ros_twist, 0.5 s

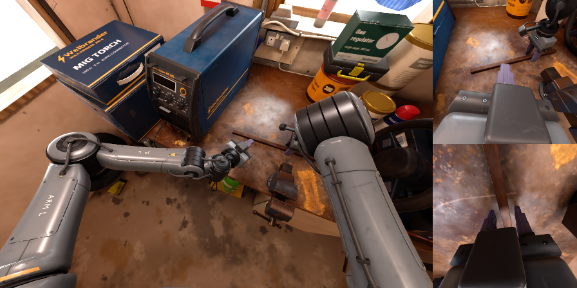R 544 -357 15, 0 0 -100, -94 35 0, 42. L 501 -127 154, 66 -62 -42, -71 -70 -8, 0. Base. Camera 223 2 681, 46 1 -89, 3 -100 0

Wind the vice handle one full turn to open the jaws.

right_twist: {linear: {x: 0.000, y: 0.000, z: 0.017}, angular: {x: 0.00, y: 0.00, z: 0.00}}
right_gripper: {position: 0.051}
left_twist: {linear: {x: 0.000, y: 0.000, z: 0.000}, angular: {x: 0.00, y: 0.00, z: 0.00}}
left_gripper: {position: 0.040}
cmd_vel: {linear: {x: 0.000, y: 0.000}, angular: {z: 0.000}}
